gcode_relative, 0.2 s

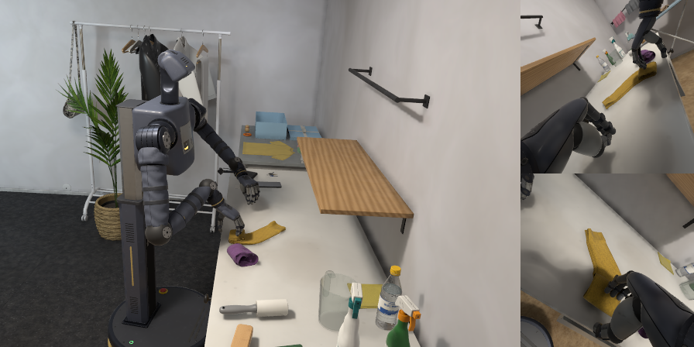R 321 -52 144, -4 -1 -100, 98 18 -4, 56, tips 15 11 124, 21 82 125, 4 82 125, -13 83 122, -28 85 109. L 350 240 156, 26 -29 -92, -63 68 -39, 0, tips 10 -43 121, 21 -48 125, 4 -52 126, -13 -51 122, -27 -53 109. Base. Camera 683 -1699 1042, -14 93 -35, 98 17 6

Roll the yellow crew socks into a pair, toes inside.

T1 G91 G1 X0.3 Y0.1 Z-6.2 A-1.5 B7.6 C-0.1 S57.5
T1 M100 (thumb) -0.1 -1.5 0.0
